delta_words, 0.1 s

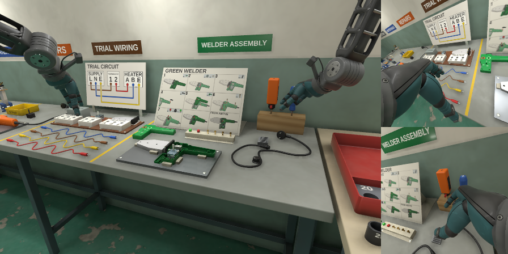R 325 238 802, -65 72 25, 36 1 93, 40, tips 15 9 124, 15 85 125, 7 43 74, -10 40 66. L -392 204 750, 14 99 7, 37 1 -93, 96, tips 15 12 123, 21 -106 124, 4 -106 125, -13 -107 122. Base. Camera 399, -2 36 93, 100 4 0

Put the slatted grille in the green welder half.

R down 12 near 1 tipaway 0t500500500i500500500m500500500r500500500 L right 0 B500500500
